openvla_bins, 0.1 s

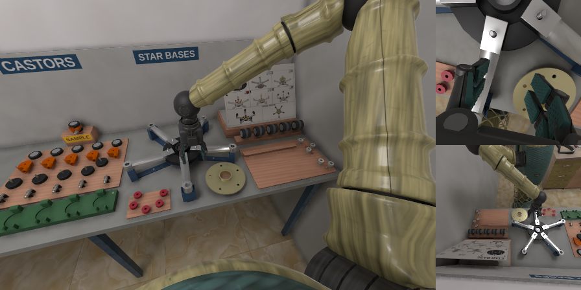R -98 43 715, 0 75 67, 97 -16 18, 68. Base. Head -24 42. Camera 624, 0 -75 -66

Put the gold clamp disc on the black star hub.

146 131 125 128 128 128 154 128 128 128 128 128
